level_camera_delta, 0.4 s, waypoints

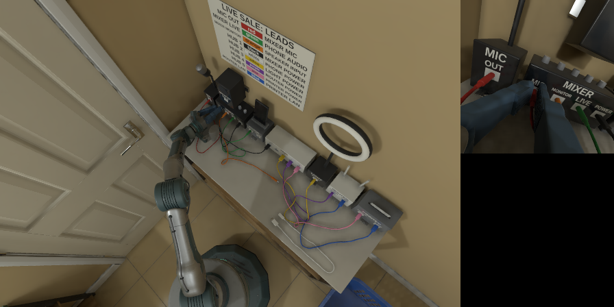R -220 1150 705, 69 16 70, 72 -12 -68, 8. Base. Camera 2046, -13 92 37, 99 14 0

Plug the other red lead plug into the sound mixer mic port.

R500500500500500500510 B500501500
